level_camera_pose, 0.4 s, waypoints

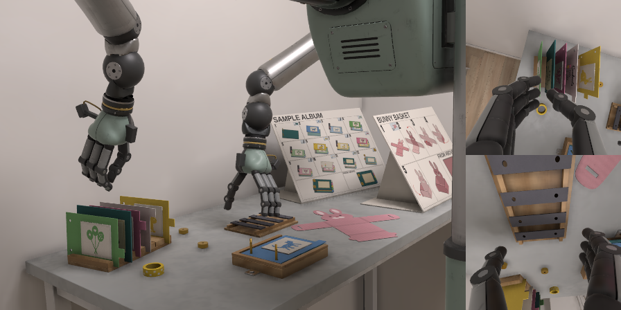R 27 312 1255, -13 97 -18, 74 -3 -68, 124, tips 0 -72 145, 23 70 146, 0 70 146, -23 70 147. L -268 180 1029, -28 93 25, 54 -7 84, 9, tips 0 14 145, 23 -13 147, 0 -13 147, -23 -13 147. Base. Camera 376, -1 14 99, 100 4 0
R507578564487597482574497432124t500500500i500500500m500500500r500500500 L433545507472593525554493584009t500500500i500500500m500500500r500500500 B500500500

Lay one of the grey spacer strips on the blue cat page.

R506588565487597482574497432124t500500501i500499500m500499500 Li500501500m500501500r500501500
